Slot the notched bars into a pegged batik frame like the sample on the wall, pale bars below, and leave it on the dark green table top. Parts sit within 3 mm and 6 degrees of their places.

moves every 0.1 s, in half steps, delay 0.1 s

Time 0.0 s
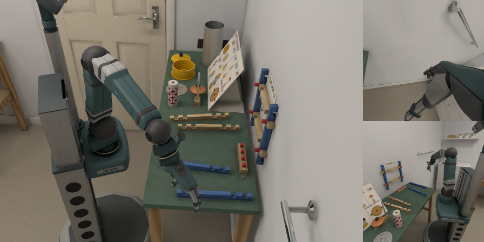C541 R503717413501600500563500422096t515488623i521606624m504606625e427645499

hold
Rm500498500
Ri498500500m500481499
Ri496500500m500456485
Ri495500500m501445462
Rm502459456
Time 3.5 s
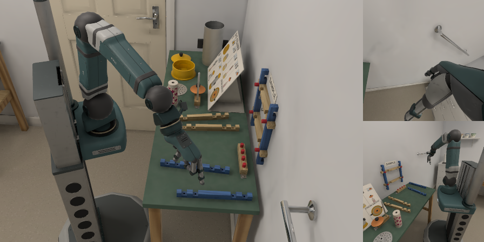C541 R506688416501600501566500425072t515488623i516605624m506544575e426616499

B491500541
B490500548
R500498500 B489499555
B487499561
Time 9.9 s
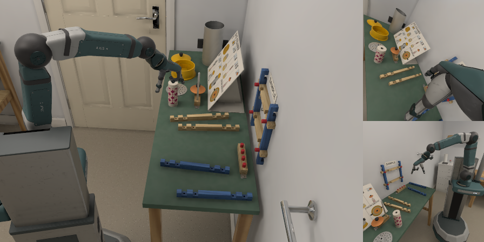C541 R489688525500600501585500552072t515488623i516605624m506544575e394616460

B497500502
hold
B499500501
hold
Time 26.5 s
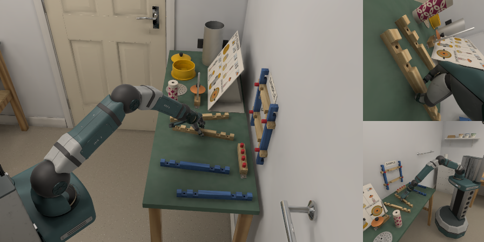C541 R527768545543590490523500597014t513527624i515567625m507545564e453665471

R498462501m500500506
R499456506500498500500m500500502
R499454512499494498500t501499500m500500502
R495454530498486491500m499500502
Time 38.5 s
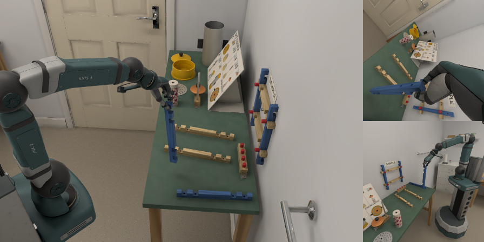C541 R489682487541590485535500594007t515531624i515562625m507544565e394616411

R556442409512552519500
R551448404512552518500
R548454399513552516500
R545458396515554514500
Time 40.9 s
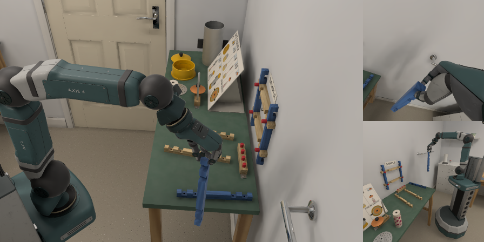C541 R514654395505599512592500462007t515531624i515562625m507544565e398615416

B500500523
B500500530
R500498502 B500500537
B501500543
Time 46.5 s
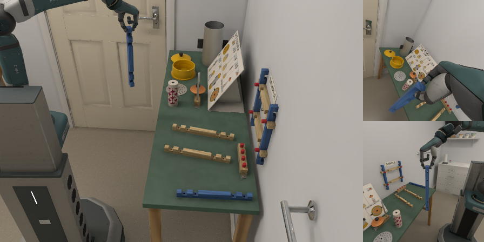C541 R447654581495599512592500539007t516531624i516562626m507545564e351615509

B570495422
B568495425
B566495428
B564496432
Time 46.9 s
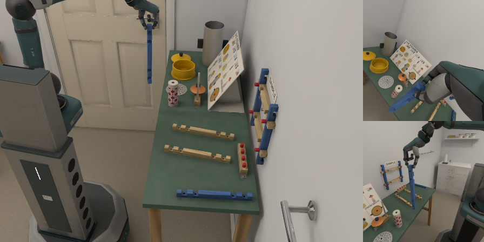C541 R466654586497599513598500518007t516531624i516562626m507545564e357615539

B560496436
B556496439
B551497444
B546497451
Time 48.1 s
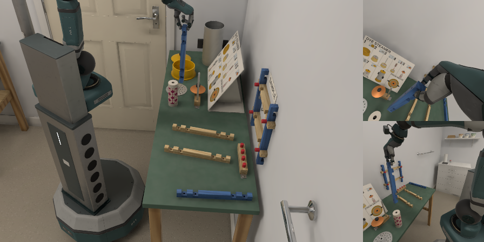C541 R503654587503599513598500478007t516531624i516562626m507545564e385615586

hold
hold
R500500502500500500500
hold
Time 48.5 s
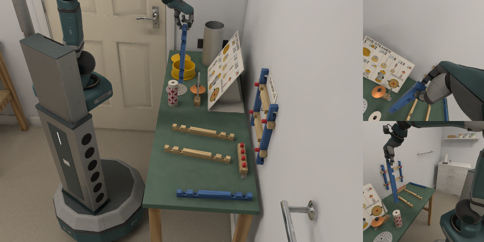C541 R503654587503599513598500479007t516531624i516562626m507545564e385615586

hold
hold
hold
R500518498 B500500500
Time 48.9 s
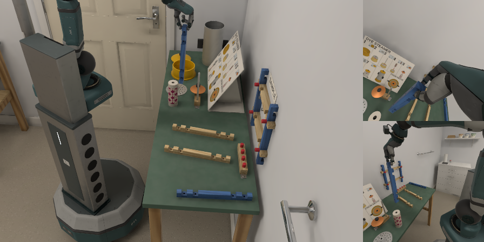C541 R503654587503599513598500478007t516531624i516562626m507545564e385615586

R503540495
R506566491
R507588487498502500500
R507598487
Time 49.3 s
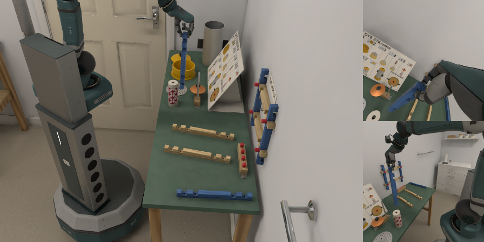C541 R504665585503599513598500478007t516531624i516562626m507545564e385615586

R507598487
R507588487
R507576489
R504562491500500500500
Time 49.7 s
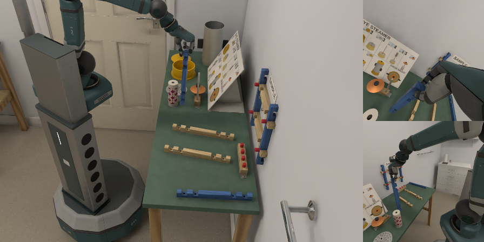C541 R506685583503599512597500477007t516531624i516562626m507545564e388615586

R504550493
R503534495500500500500
R501522496
R501512496500500500500
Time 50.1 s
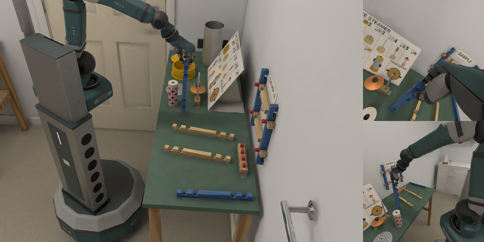C541 R507695582503599511597500477007t516531624i516562626m507545564e392615585

R500504498
hold
hold
hold
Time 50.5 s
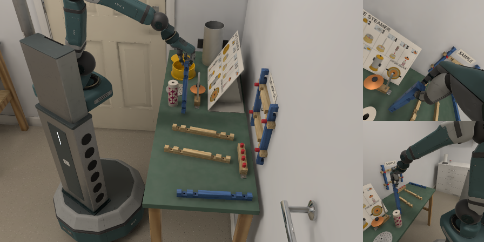C541 R507696581503599511597500477007t516531624i516562626m507545564e393615585

R504502499
R509506498
R511510497
R509510498
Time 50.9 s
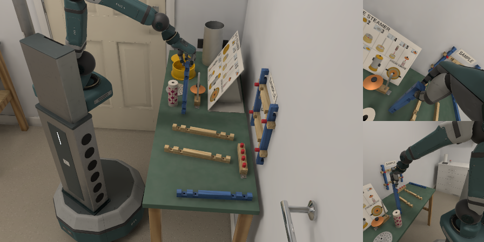C541 R508697581503599511597500477007t516531624i516562626m507545564e394616585

R504510499
R502510499
hold
R500504500
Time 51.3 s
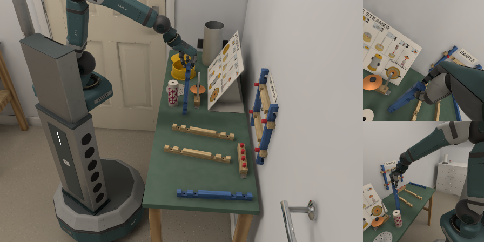C541 R509699581503599511597500477007t516531624i516562626m507545564e396616585

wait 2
R494502482496500501500
R489502462493500502500
R484504449491500502500
R482508440489500503500
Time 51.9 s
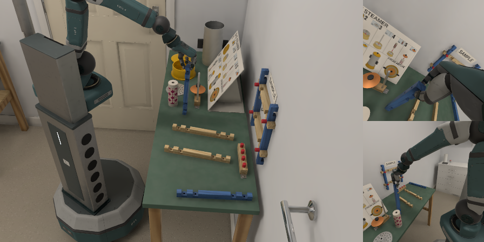C541 R508699577502600509597500477007t516531624i516562626m507545564e396616585

R477512428487500503500
R473516419487500503500
R471524410484500504500
R471530404483500504500i501493498
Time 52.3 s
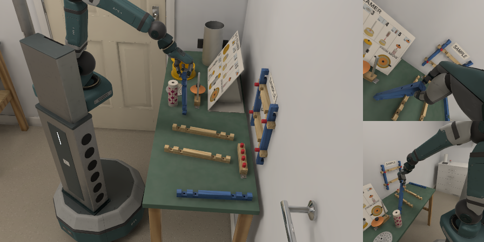C541 R504701565501600502597500477007t516531624i516562626m507545564e394616584

R471538402483500504500
R473546402483500504500
R477554403483500504500
R478562408484500504500
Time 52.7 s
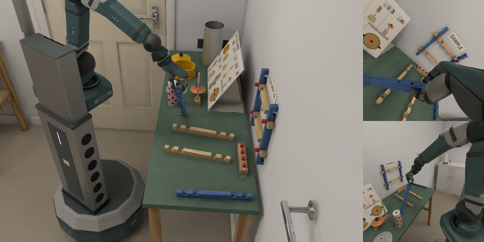C541 R497709543498599488597500477007t516531624i516562626m507545564e397616582

R479570412484500504500
R480574418485500502500
R481576427487500503500
R483576438489500503500
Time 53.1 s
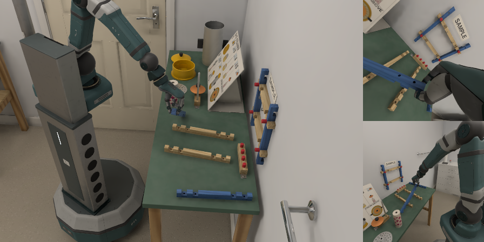C541 R493724524495597478597500477007t516531624i516562626m507545564e406618574

R488568451491500502500
R491558463492500500500
R491548469494500500500
R492542473496500501500
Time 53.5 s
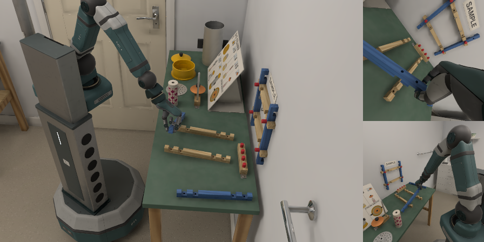C541 R490739513493596471597500477007t516531624i516562626m507545564e416623566

R494536476496500501500
R493534478496500501500
R495532480496500501500
R494532482496500501500
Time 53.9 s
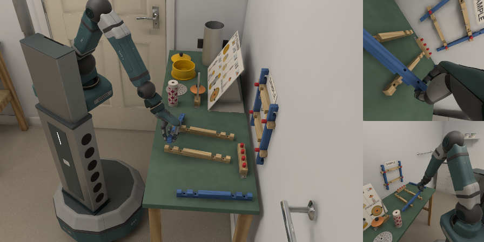C541 R489746509492595469597500477007t516531624i516562626m507545564e421627560

R494532484
R495530486498500500500
R498518491498500500500
hold
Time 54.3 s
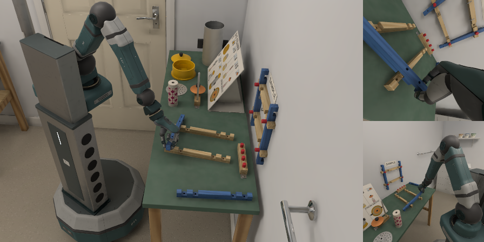C541 R488754504492594466597500477007t516531624i516562626m507545564e425630556

hold
R500498500
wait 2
R500498494498500500500
R497500489
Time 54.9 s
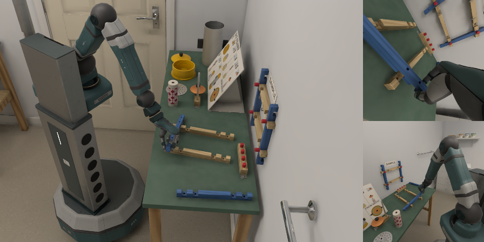C541 R488755504492594466597500477007t516531624i516562626m507545564e425631555

R497504489498500501500
R496508491
R498514493
R497518495
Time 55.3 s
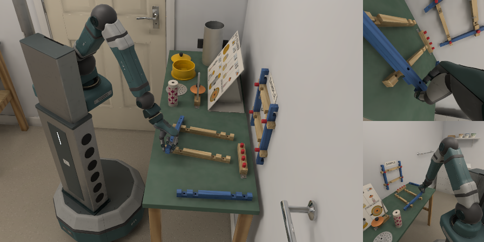C541 R487756502491593464597500477007t516531624i516562626m507545564e425631554

R497520495498500500500
R499520496
R499522498
R499520496
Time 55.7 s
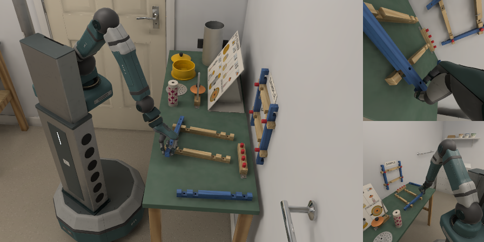C541 R487760501492593464597500477007t516531624i516562626m507545564e428634552

R499522498
R499526498
R500528498
R500528498
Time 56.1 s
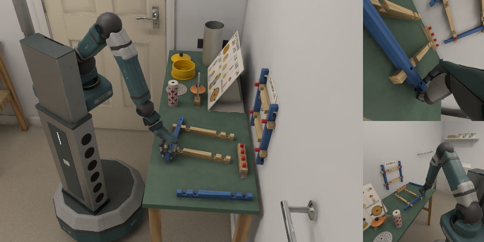C541 R487765500491593464597500477007t516531624i516562626m507545564e430637549

R500516500
hold
hold
hold
hold
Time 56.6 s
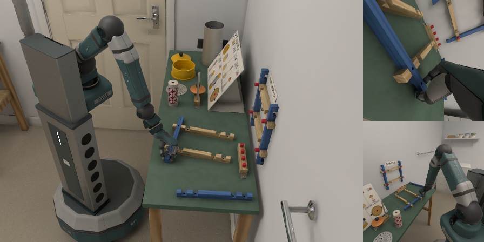C541 R487768500491593464597500477007t516531624i516562625m507545564e432639548

Rt500503499i500497499
Rt501500500i500499500
Rt500498500i500502500
Rt500496500i500504500
Rt500494500i500507500m500500502
Rt500495500m500498504
Rm500500506
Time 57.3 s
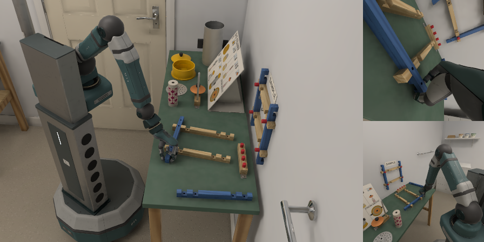C541 R487768500491593464597500477016t516526625i516567626m507545565e432639548

R500492500t499500500m499500506
R500472500m499500506
R500454498
R499452496502504500500m500500502
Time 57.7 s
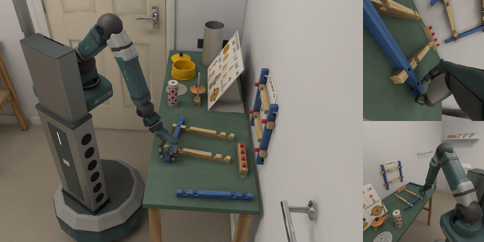C541 R487764500491593463597500477017t515524625i516570626m506544573e431638549

R501456488507510498500
R507450473516522496500
R512442460523532491500
R512446452528542488500
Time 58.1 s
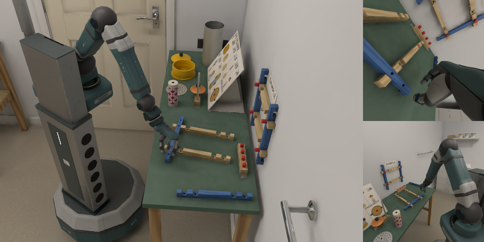C541 R488754496490596472594500466017t515525625i516570626m506544574e425632552

R514458446528546487500
R514470444527548482500
R512480445524548479500
R512488445522548479500
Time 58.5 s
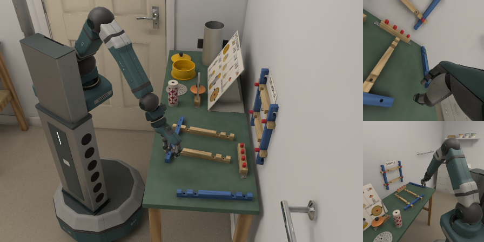C541 R491746486496600495577500436017t515525625i516570626m506544574e423632550

R510494445520548476500
R509498447519548474500
R509498447516548471500
R509500447514548469500
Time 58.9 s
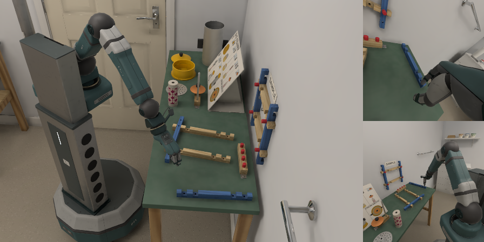C541 R495744475515598509549500413017t515525625i516570626m506544574e424636545

R508508446513546466500
R508516446509544463500
R507530448506542462500
R505548450504538460500
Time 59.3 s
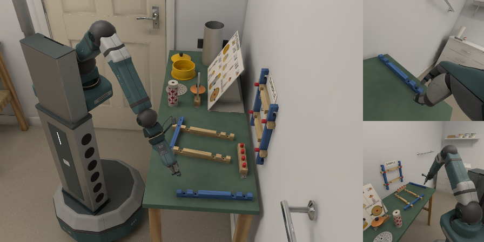C541 R498746464543590507517500401017t515525625i516570626m506544574e425640539

R503558455501532463500
R502554468501522473500
R501540480500512484500
R498520491
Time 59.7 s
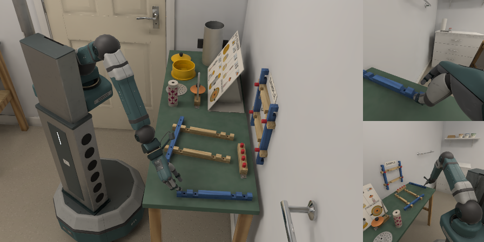C541 R500757455563578498496501400017t515525625i516570626m506544574e429651531

R499506498499502498500
hold
hold
hold
R498520500
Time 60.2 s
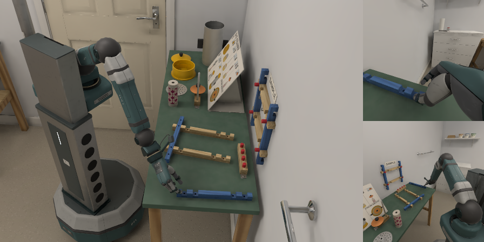C541 R500759454565576497495500400017t515525625i516570626m506544574e430653530

R496540499t500506500i499494500
R498548500
R500544500t500505500i500494500
R500526500t500501499i500497499
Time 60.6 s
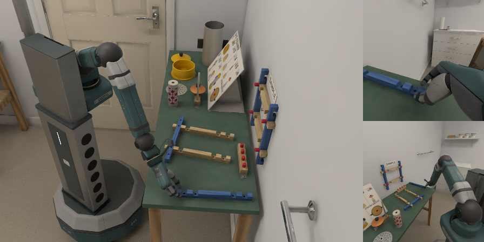C541 R499765454564577497495500400011t515529625i515566626m506544574e431657528

R500508500t500505498i501493498m500500499
Rt500507498i501492498m500500497
hold
R500498500m500500497
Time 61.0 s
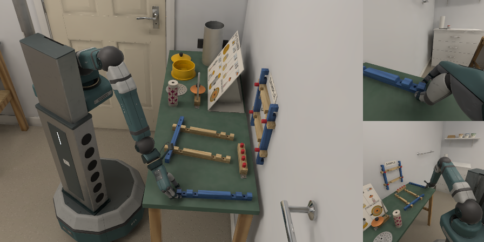C541 R499769454564576497495500400007t515531624i515562625m506544573e432660526

R500482500m500500497
R500460500m500500497
R500434500m500500497
R500412500
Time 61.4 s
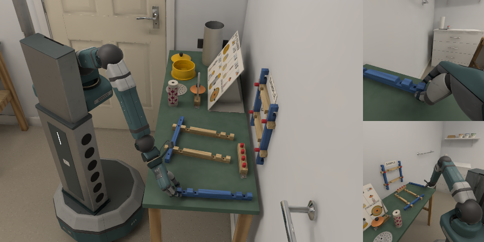C541 R499765454564576497495500400007t515531624i515562625m506544569e431657528

R500392502m500500497
R500378502
R500374500
R502372500
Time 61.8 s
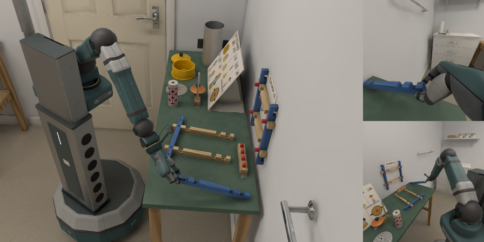C541 R499743454564576497495500400007t515531624i515562625m506544566e425644535

R502372500
R502372500
R502380500
R502392500
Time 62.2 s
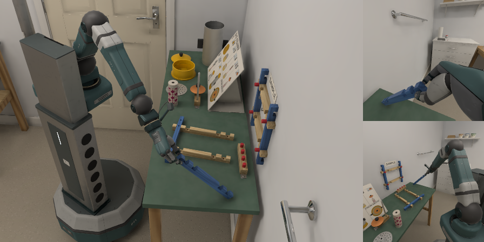C541 R499715454564576497495500400007t515531624i515562625m506544565e418632545

R501414502
R501436502
R507460504501496504500
R515476506499490512500t502507499m500501499
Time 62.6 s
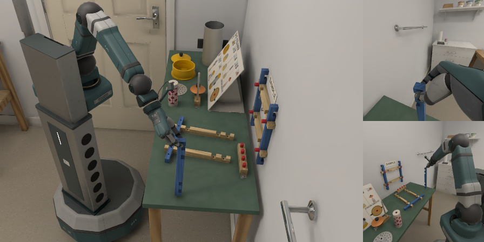C541 R499696454564577497495500400007t515531624i515562625m506544565e414628551

R528484511499480520500
R537486518499472529500
R544488522495464534500
R547490524493460535500
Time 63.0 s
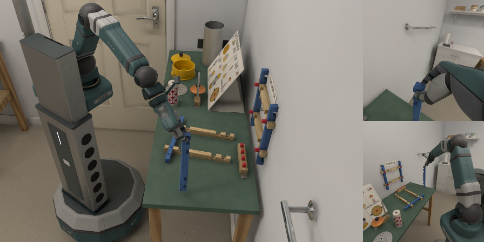C541 R504692457552585504508500400007t516531624i515562625m506545564e416629550

R549492525491456535500
R549492525490454532500
R547494524486454530500
R545496526485452527500
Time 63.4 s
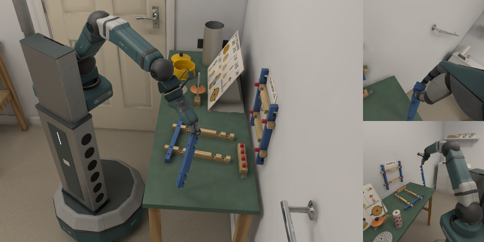C541 R512691461529595511535500406007t516531624i515562625m506545564e424635546

R545496526481452524500
R545498526480452522500
R545502526478452521500
R547504524479452519500
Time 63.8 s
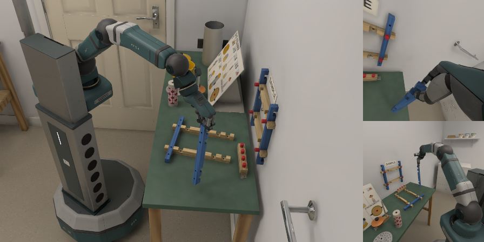C541 R522690467504600503569499428007t516531624i515562625m506545564e432642544

R552508524477454517500
R552512522478458513500
R549514519479464509500
R544516513482470506500
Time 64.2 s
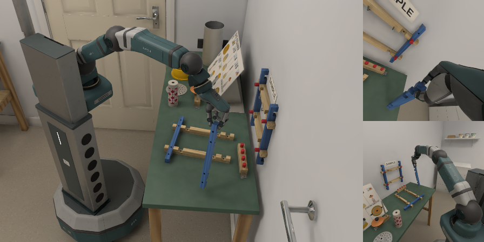C541 R530692470493599487588500452007t516531624i515562625m506545564e439648544

R539512510484476504500
R532510506489482503500
R521508505491488502500
R516504504494492500500
